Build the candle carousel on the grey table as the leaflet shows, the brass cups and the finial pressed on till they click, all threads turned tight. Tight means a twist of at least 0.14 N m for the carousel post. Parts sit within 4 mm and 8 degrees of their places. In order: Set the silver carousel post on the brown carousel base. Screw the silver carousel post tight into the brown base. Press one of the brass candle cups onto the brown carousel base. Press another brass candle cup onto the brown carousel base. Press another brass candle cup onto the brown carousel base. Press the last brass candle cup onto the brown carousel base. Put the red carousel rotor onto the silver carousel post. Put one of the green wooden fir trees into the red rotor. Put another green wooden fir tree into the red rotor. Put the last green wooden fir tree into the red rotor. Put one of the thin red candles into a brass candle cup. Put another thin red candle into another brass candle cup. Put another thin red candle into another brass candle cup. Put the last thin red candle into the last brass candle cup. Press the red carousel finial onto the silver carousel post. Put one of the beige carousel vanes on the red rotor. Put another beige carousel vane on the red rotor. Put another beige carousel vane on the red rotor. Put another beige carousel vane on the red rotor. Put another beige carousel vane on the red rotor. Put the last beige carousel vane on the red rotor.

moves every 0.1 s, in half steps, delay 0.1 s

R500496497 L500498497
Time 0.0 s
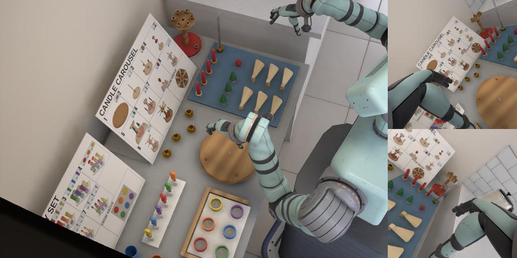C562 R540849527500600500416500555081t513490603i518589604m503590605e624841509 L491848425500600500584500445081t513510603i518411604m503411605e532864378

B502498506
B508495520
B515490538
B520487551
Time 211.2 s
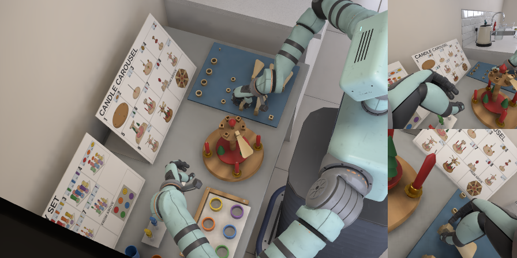C562 R504902484498600494407500537008t512525605i512555606m505536562e571827529 L464844398549579537561499420016t513475605i518446605m503447605e501810305

Rt500506500i501494500
Rt500506500i501494500
Rt500503499i500497499
Rt501507497i501493497m500500499
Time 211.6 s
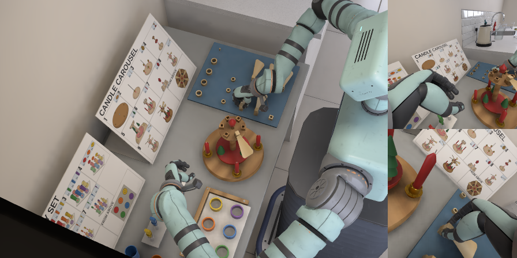C562 R504902484498600494407500537001t512529606i513551606m505536562e571827529 L464844398549579537561499420016t513475605i518446605m503447605e501810305

Rt502511496i502489496m500500497
Rt501512496
R502494499t501511496m500500497
R502478499m500500497
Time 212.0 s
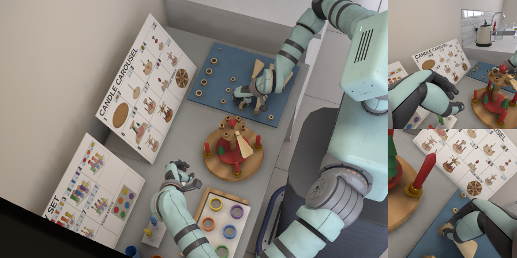C562 R504902484498600494407500537000t513530605i514550606m505536560e571827529 L464844398549579537561499420016t513475605i518446605m503447605e501810305

R502456499i501490496
R502430495500496500500e494462519
R500410489500490500500m500500497e489446523
R500390483502470499500e489424529
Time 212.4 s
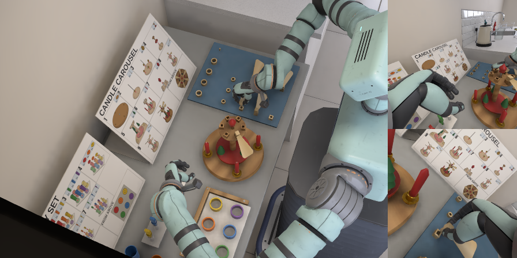C562 R504891483497600494406500535000t513530604i513550605m506536557e571819533 L464844398549579537561499420016t513475605i518446605m503447605e501810305

R501374474502446499500e492402532
R505372466503428501500m500501498e498390530
R506376462503418501500e497384520
R505382460500416500500
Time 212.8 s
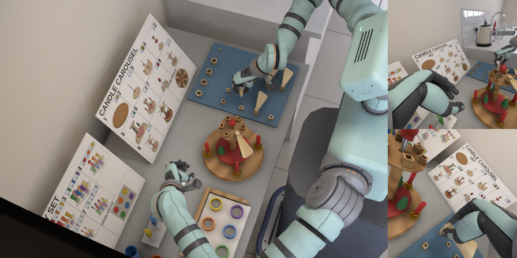C562 R504865477499600496400499493001t513530604i513550605m506537554e570796539 L464844398549579537561499420016t513475605i518446605m503447605e501810305

R503388456500416500500
R496402448501418502500
R485418440499422503500
R471442430499426503500
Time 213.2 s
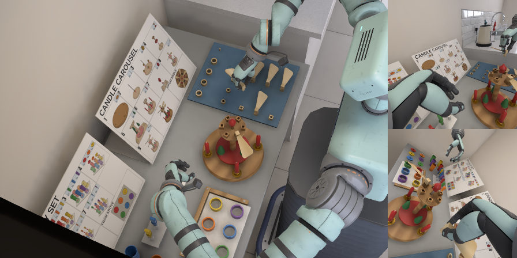C562 R504843467500600498423498436001t513530604i513550605m506537553e564778538 L464844398549579537561499420016t513475605i518446605m503447605e501810305

R457466420499430503500
R446494415498432501500
R443518416497434503500
R456540435497446503500
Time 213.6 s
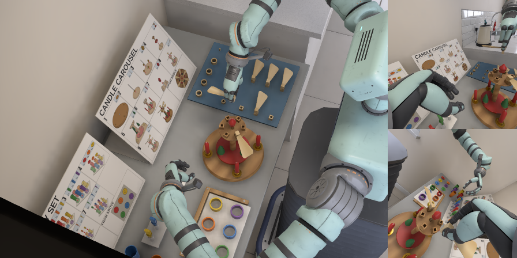C562 R493839450500600497466498406001t513530604i513550605m506537553e543784526 L464844398549579537561499420016t513475605i518446605m503447605e501810305

R474554458499462503500
R491550480499478503500
R501536496499490503500
R503518503
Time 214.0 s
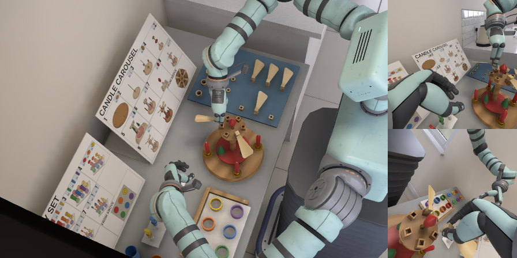C562 R487849441500600496492496400001t513530604i513550605m506537553e536794519 L464844398549579537561499420016t513475605i518446605m503447605e501810305

hold
hold
hold
R501500502501502502500
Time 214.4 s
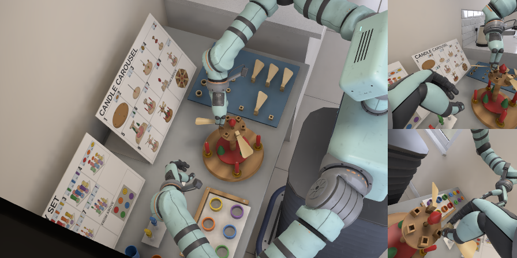C562 R488851442500600496492496400001t513530604i513550605m506537553e536795519 L464844398549579537561499420016t513475605i518446605m503447605e501810305

R501502504499504504500
R504502505498504505500
R503500503
R503502503500502500500
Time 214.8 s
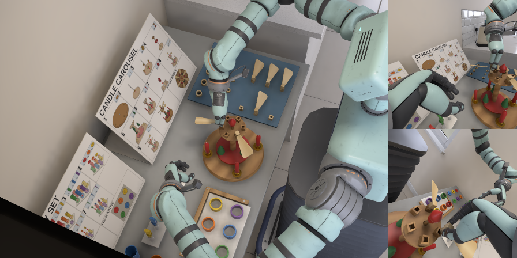C562 R487852442497600495490495401001t513530604i513550605m506537553e537796520 L464844398549579537561499420016t513475605i518446605m503447605e501810305

R503502501
R503504501
R503506501
R503508501
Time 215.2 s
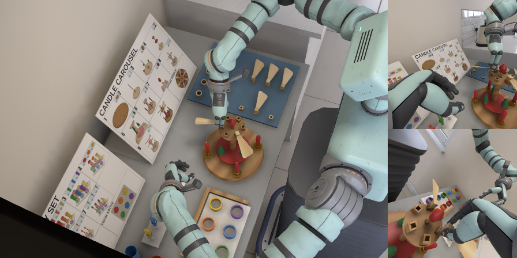C562 R487854442498600495489495401001t513530604i513550605m506537553e538796520 L464844398549579537561499420016t513475605i518446605m503447605e501810305

R503508501
R503508501
R503508501
R504506499
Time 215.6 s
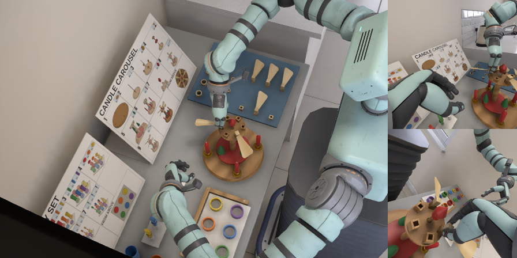C562 R487856442498600495489495401001t513530604i513550605m506537553e538798519 L464844398549579537561499420016t513475605i518446605m503447605e501810305

hold
hold
hold
Rt501505499i501495499
Rt500501500i500499500
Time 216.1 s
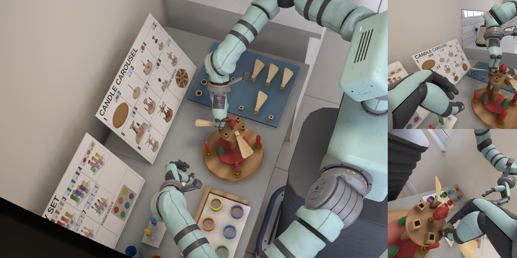C562 R487856442498600495489495401001t512530604i513550605m506537553e537798519 L464844398549579537561499420016t513475605i518446605m503447605e501810305

Rt500499500i500501500
Rt500498500i500501500
R503498501t500498500i500502500
Rt500497500i500503500
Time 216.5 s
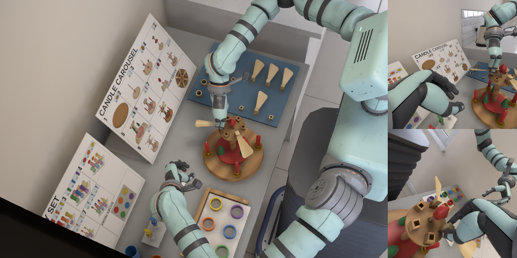C562 R487856442498600495489495401004t512528605i513552606m506537553e537798519 L464844398549579537561499420016t513475605i518446605m503447605e501810305

Rt500497500i499504500
Rt501496500i500502500m500500502
Ri500501500m500499506
hold
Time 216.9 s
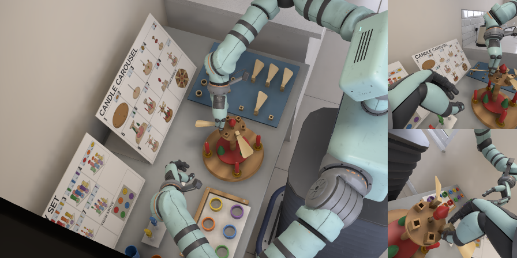C562 R487856442498600495489495401009t512525605i513555606m506537554e537798519 L464844398549579537561499420016t513475605i518446605m503447605e501810305

Rm500500503
Rm500500502
R503488503
R504470505m500500502
